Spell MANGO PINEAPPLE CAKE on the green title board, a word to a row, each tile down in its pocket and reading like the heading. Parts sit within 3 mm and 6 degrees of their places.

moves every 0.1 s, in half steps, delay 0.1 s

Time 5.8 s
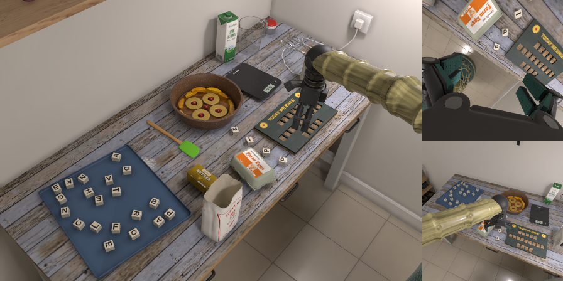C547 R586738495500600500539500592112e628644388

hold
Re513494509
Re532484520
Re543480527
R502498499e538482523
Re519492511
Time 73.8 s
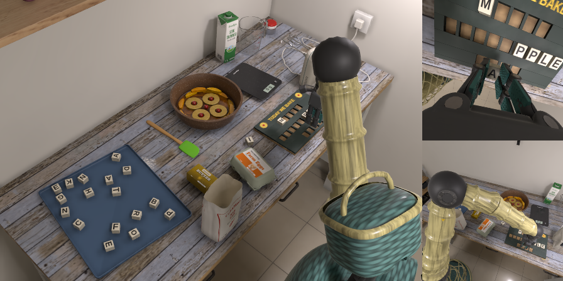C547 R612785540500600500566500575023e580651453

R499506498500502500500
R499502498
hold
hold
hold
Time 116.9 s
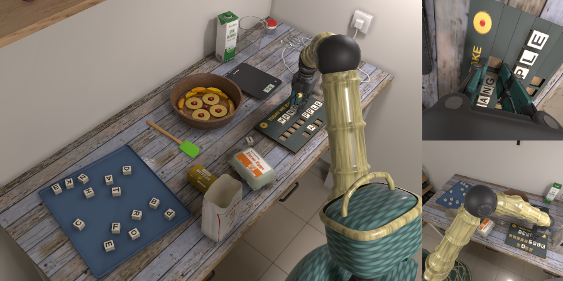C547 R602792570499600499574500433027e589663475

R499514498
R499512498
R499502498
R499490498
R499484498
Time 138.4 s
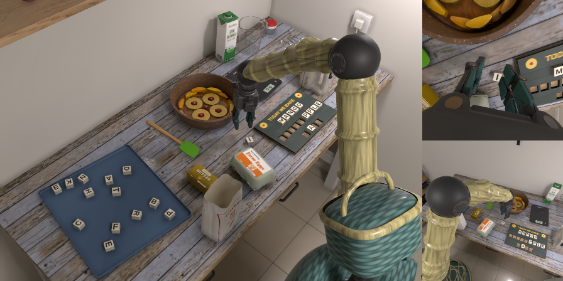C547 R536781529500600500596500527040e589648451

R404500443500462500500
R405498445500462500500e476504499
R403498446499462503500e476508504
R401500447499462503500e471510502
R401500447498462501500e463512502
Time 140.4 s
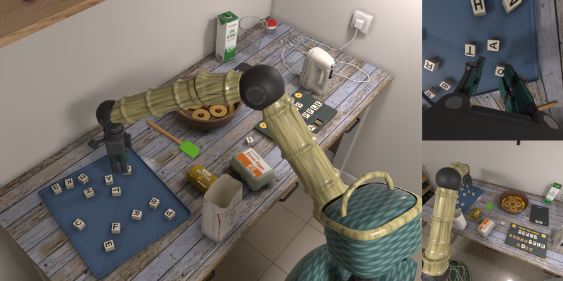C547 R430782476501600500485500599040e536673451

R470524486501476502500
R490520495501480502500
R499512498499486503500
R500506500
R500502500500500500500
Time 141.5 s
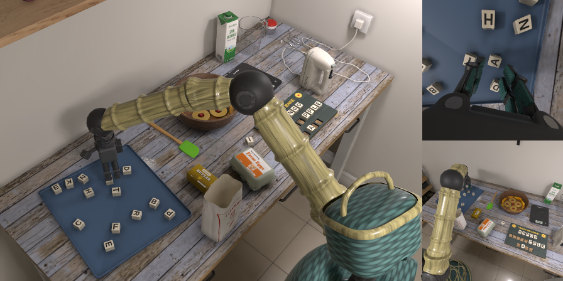C547 R426787475500600500469500595040e532677453

hold
R500500500
hold
hold
R500510500
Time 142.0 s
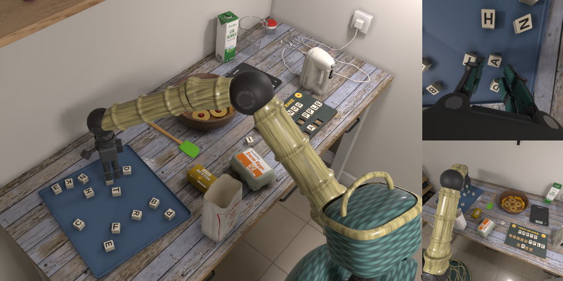C547 R426787475500600500470500595040e532677453

R500522500500498500500
R497528499
R497528499
R500522500
R502516499
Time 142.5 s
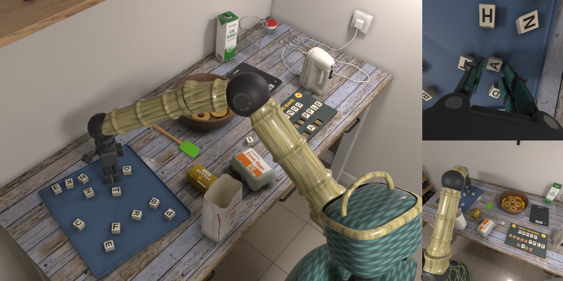C547 R426794475500600500469500595040e530680454

R502510499
hold
R499502498
R499500498500500500460
hold
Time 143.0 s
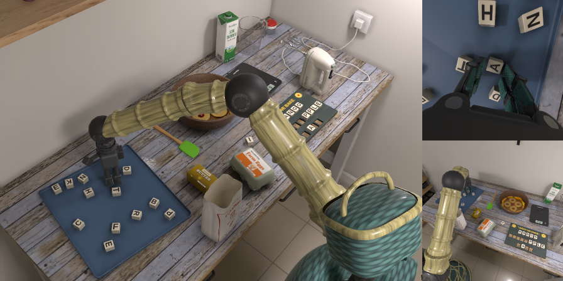C547 R426795475500600500469500595035e530681454

hold
hold
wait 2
R500476500
R504452502500502500500
R524434508500514500500
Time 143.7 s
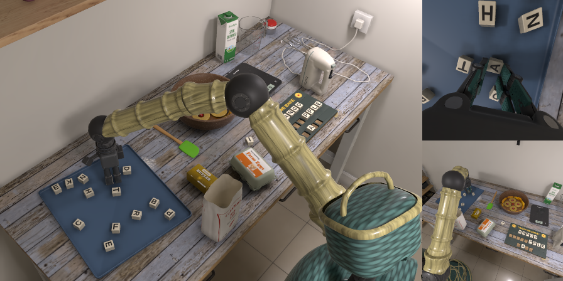C547 R426792475500600500469500595027e531678453

R548436519500528500500
R573448532500534500500e565446501
R592466539500538500500e571450507
R601482542499540498500
R601490542499538498500
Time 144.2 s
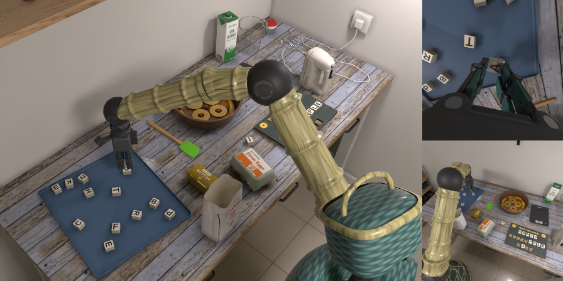C547 R444779482499600500497500600027e549665453

R602496544501538497500
R605500544501540497500
R605500544499540498500
R602498544499538498500
R602498544501538497500
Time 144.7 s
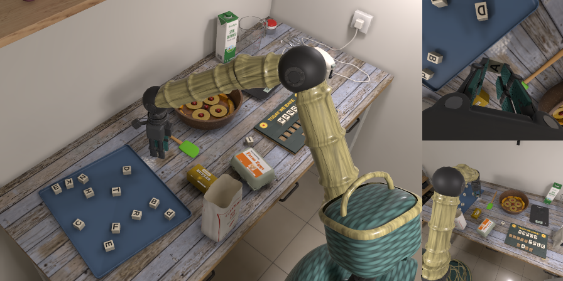C547 R472778494499600499534501594027e566655452

R602498544502540499500
R602498544502540499500
R602500544501538497500
R602500544501538497500
R602500544501538497500
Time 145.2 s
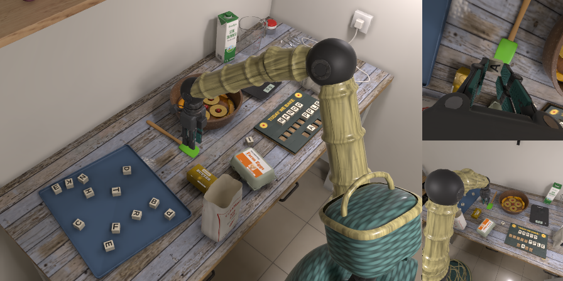C547 R500778506499600500565500576027e581649449

R601498542499538498500
R602498544499540498500e544488495
R602500544502540499500e542488495
R604500543502538499500
R602498544501538497500
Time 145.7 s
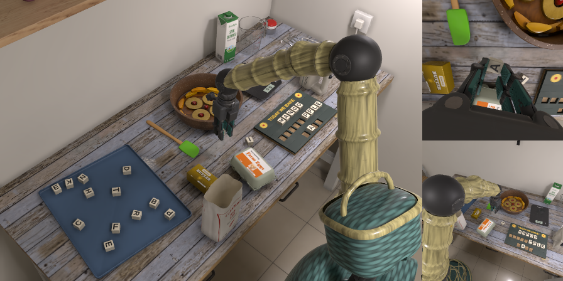C547 R528779518499600500589501546027e593645448

R602500544501538497500
R600500545501540497500
R602498544501540497500
R602498544501538497500
R602498544502538499500e492498495
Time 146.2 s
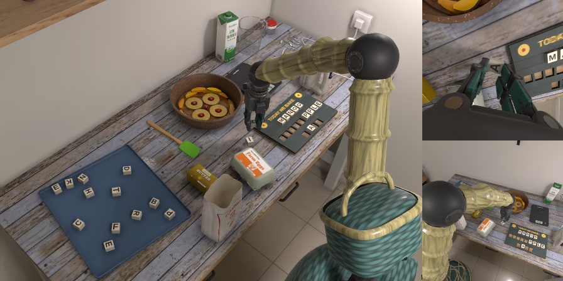C547 R557779530500600500599500511027e601644448

R600500545500538500500e455500489
R600498545501538497500e439506494
R600498545501538497500e457510507
R602500544502540499500e463514517
R594508542502540499500e472518527
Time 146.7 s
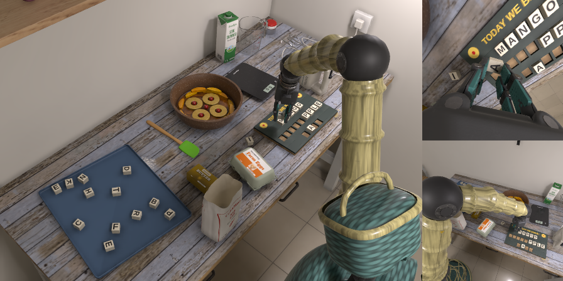C547 R585778542499600500597501474027e592646449

R579514534501538497500
R557522525501536497500
R536528515502536499500
R516528506500534500500
R504518502500528500500
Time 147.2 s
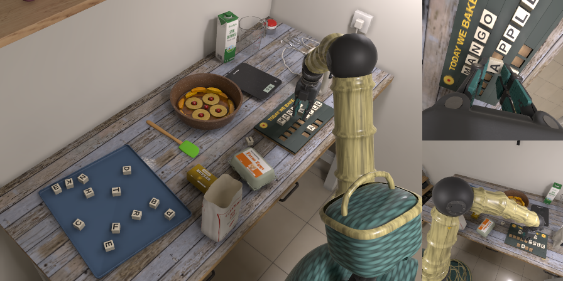C547 R602784549500600500582500442027e588651457

R499510498499516498500
hold
R499500498
hold
hold
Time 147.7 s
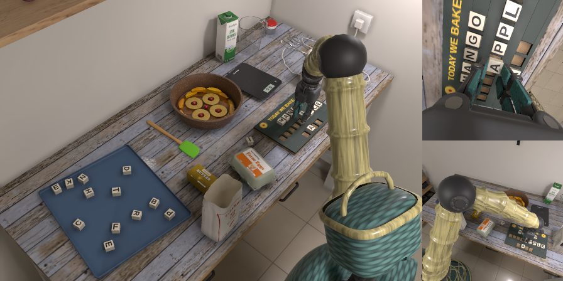C547 R602786549500600500575500434027e585652458

hold
R499506498501502502500
R499514498
R500518500500502500500
R500518500
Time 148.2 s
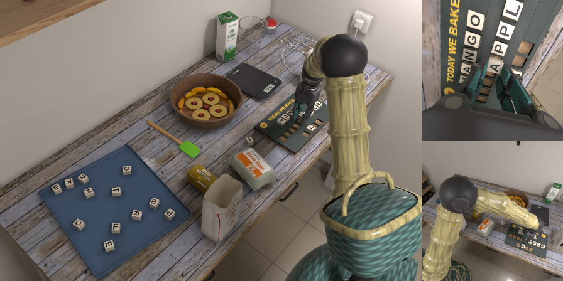C547 R602789549499600500574500433027e586653459

R500516500
R502514499
R501514497
R499512498
R500508500
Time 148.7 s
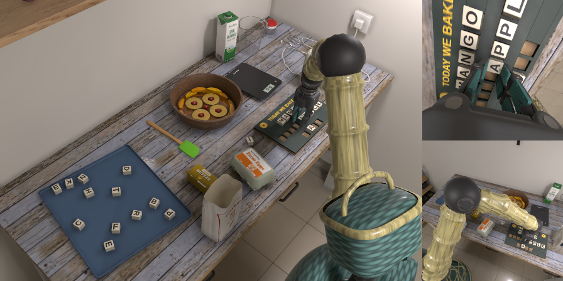C547 R602793549500600500574500433027e586654462

R500504500
hold
hold
R500502500500500500510
R500502500500500500509
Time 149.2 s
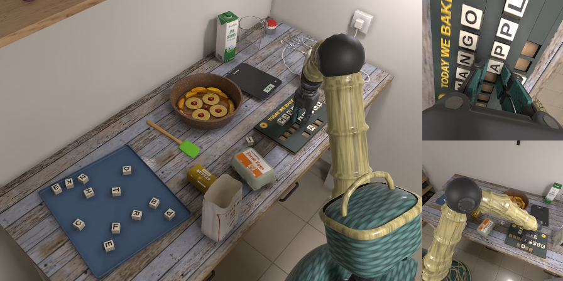C547 R602794549500600500574500433029e586655462

hold
R499498498
R498484497500500500504
R496464498
R480450491
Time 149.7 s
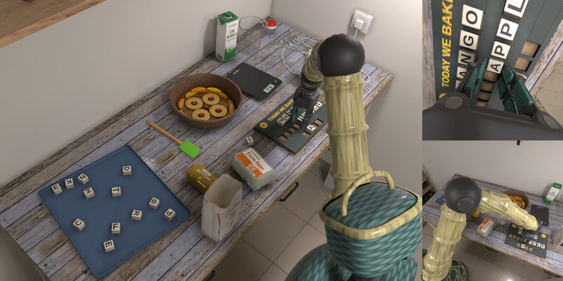C547 R601791549500600500574500433040e585653460

R451448479
R423458469500502500500
R406474461
R400488460500502500500
R399496458500502500500
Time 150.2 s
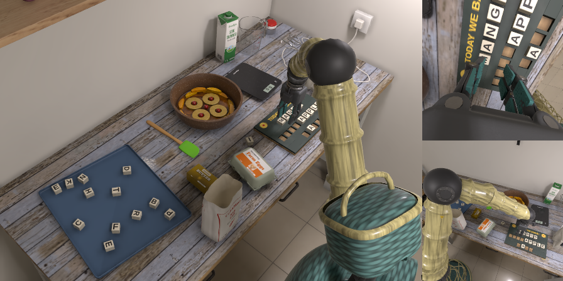C547 R581782541500600500573500432040e572650447

R396498457498502501500
R396500457498502501500
R397500459500502500500
R397498459500502500500
R396498457498502501500
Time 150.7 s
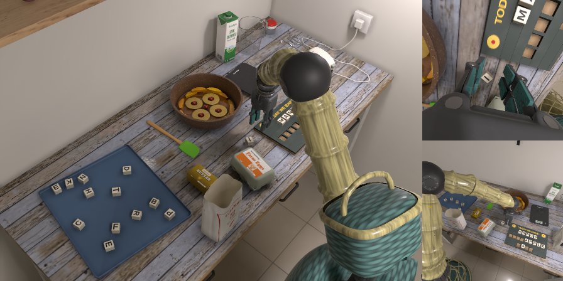C547 R553781530501600501572500430040e556651434

R396500457498502501500
R397500459499502503500
R399500458499502503500
R399498458
R397498459500502500500e448522453
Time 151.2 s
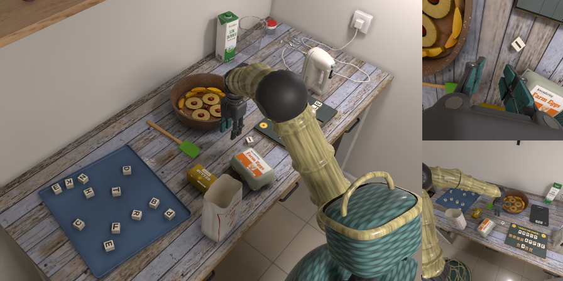C547 R525781519500600500571500429040e542655422

R396500460500504500500e446526454
R397500459e454524458
R399500458499502503500e475512473
R399500458499502503500e492504488
R397498459498502501500e500500500
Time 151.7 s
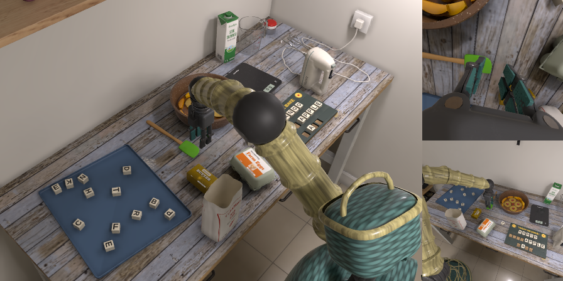C547 R496782508500600500569500427040e532660412

R397498459498502501500e503500508
R397498459e493506504
R397500459501502502500e489510505
R397500459e488512510
R397498459498502501500e490512518
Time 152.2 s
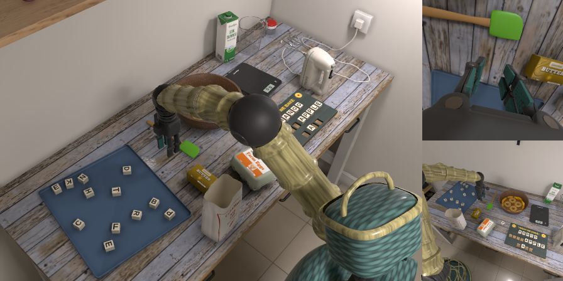C547 R468782496501600500567500426040e529662413

R399498461498502501500e483518514
R397500459501502502500e479522516
R396500457501502502500e474526512
R397498459499502503500e474528519
R397500459498502501500e465536513
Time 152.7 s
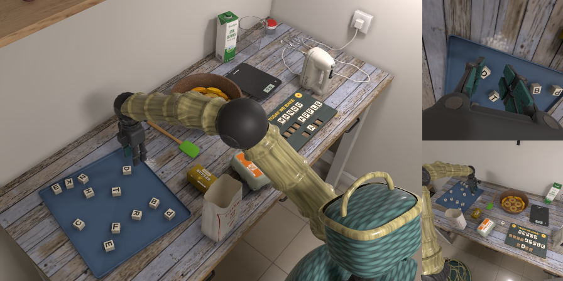C547 R440781485501600500566500425040e522669416

R397502459498502501500e464540514
R399500458501502502500e465542516
R399498461501504502500
R397500459e455558512
R396502457e458562520
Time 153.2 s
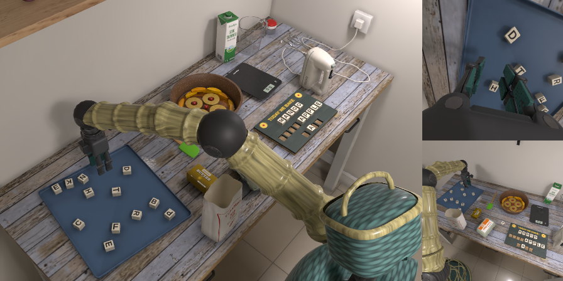C547 R412781474501600500564500423040e510683419

R399500461499502503500
R399500461
R401502461498502501500
R408506464
R425512472501502502500
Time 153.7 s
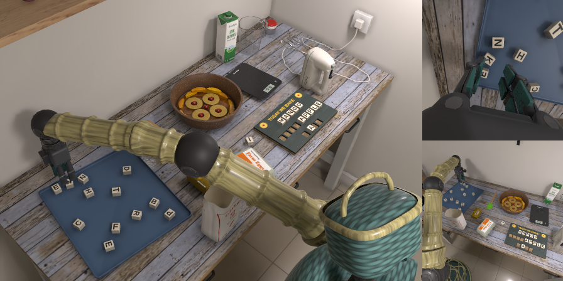C547 R385781463501600500562499422040e496708422

R448520479501502502500
R470522486
R488522496
R497514499
R500506500
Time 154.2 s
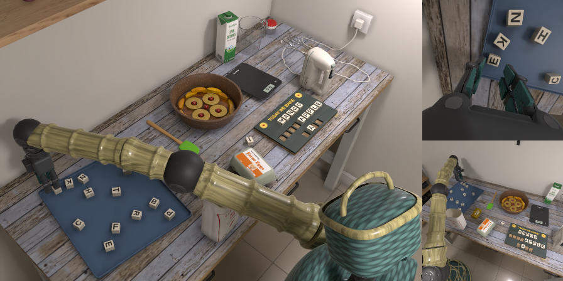C547 R377787460501600500562500421040e491722422

R501502502
hold
hold
hold
R500510500500502500500
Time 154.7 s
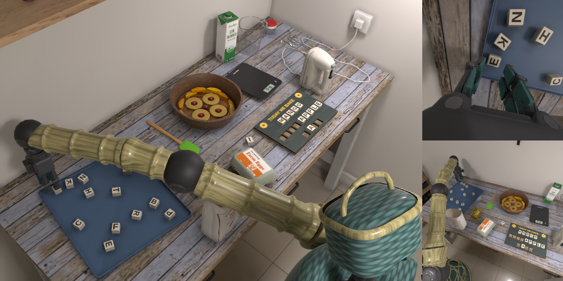C547 R377787460500600500562500421040e491721423

R498524501
R498530501
R498528501
R500522500
R502518499
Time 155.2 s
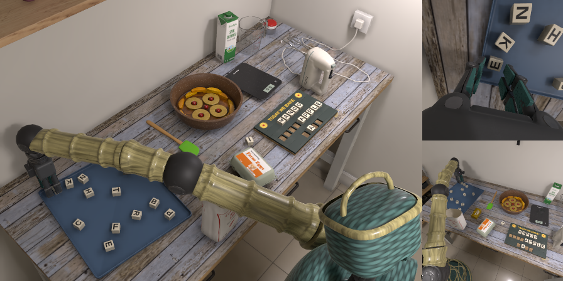C547 R377794461500600500561500421040e490724423

R501510497
R499504498
hold
R500500500500500500460
hold
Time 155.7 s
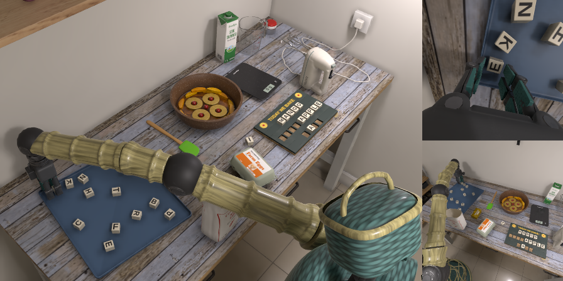C547 R376795461500600500561500421039e490724423

hold
hold
hold
hold
R500476500
R504452502
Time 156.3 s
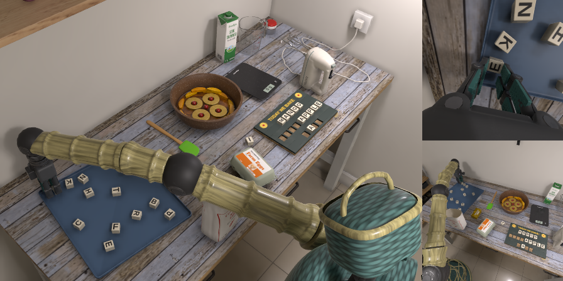C547 R376794461500600500561500421027e490724423

R525436510
R550436518
R574446526500498500500
R592464531
R599480536500498500500
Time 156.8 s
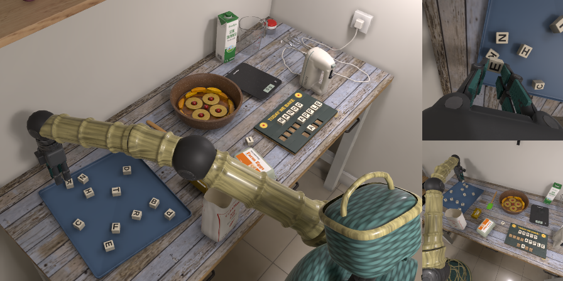C547 R392780466499600500562501421027e501698420

R600488538499496498500
R603496538
R603498538501498497500
R601498539e559436514
R601498539502498499500e560440519
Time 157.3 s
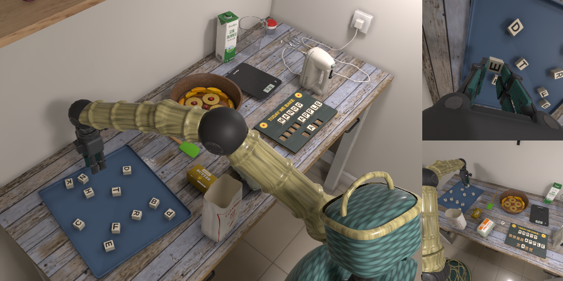C547 R419778476499600500564501423027e517676421

R603500541499496498500e559446517
R601498539e556452516
R600498538e557456515
R601498539502498499500
R601498539
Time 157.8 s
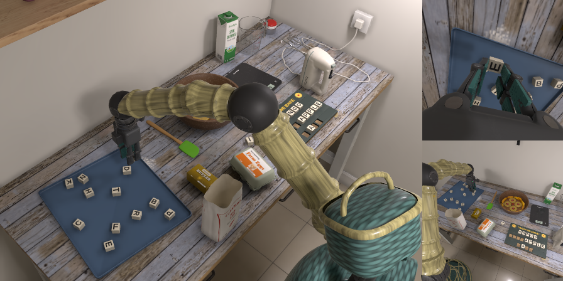C547 R448778487499600500566501424027e534662426

R600498538499498498500
R601500539499496498500
R601500539
R601498539e563470524
R600498538502498499500e563474524
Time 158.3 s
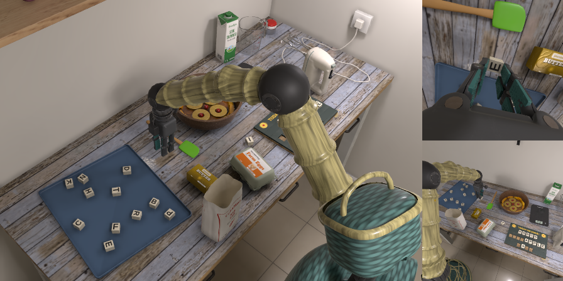C547 R475778498499600500567500426027e551653432

R601500539e562476522
R600498538501498497500
R600498538499496498500
R600500538
R601498539502498499500
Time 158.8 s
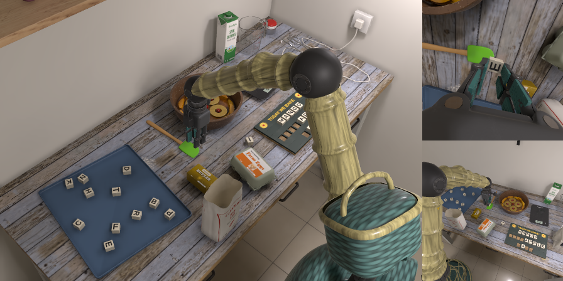C547 R503779508499600499569500428027e569647439

R601498539502498499500
R600498538e566490522
R601498539501498497500e567492523
R601500539501496497500e564494518
R600498538
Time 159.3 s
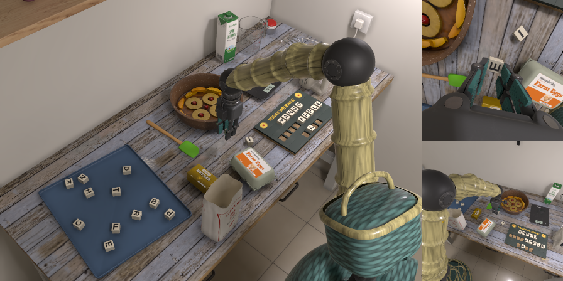C547 R532779519500600500571500430027e588644444

R600498538
R601498539500498500500
R601500539
R601500539501498497500e543500508
R600500538501498497500e509496496
